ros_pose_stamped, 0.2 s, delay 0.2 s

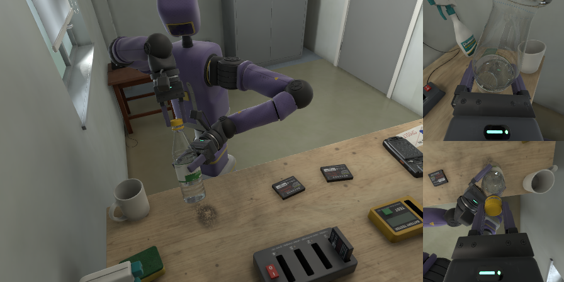R 365 161 257, 28 28 -92, 70 -72 -1, 30. L 408 195 150, 98 -20 -8, -22 -91 -36, 58. Camera 828 558 648, -66 -43 -61, -48 87 -10
right_pose: {position: {x: 0.3650, y: 0.1610, z: 0.2573}, orientation: {x: -0.907, y: -0.366, z: -0.189, w: 0.080}}
right_gripper: {position: 0.0302}
left_pose: {position: {x: 0.4077, y: 0.1945, z: 0.1498}, orientation: {x: -0.705, y: 0.207, z: -0.676, w: 0.054}}
left_gripper: {position: 0.0581}

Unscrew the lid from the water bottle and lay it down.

right_pose: {position: {x: 0.3640, y: 0.1598, z: 0.2606}, orientation: {x: -0.904, y: -0.374, z: -0.192, w: 0.079}}
right_gripper: {position: 0.0000}
left_pose: {position: {x: 0.4073, y: 0.1944, z: 0.1504}, orientation: {x: -0.704, y: 0.207, z: -0.678, w: 0.054}}
left_gripper: {position: 0.0479}
